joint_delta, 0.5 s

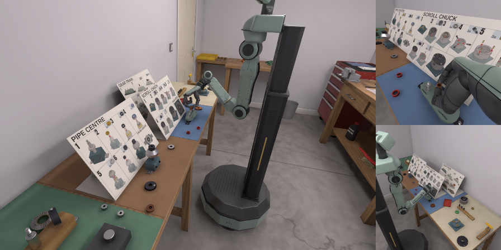R joints 11 -7 138 45 -105 -6, 404 118 80, -19 43 -88, 89 46 3, 3, tips 22 40 128, 24 70 131, 8 54 76, -14 52 68. Torso joints 628. Base. Camera 23 1312 654, 28 -83 -49, -94 -33 3

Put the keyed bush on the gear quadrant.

R500494493497510490497t501508496i501492496m500500500r500500500 B500500500
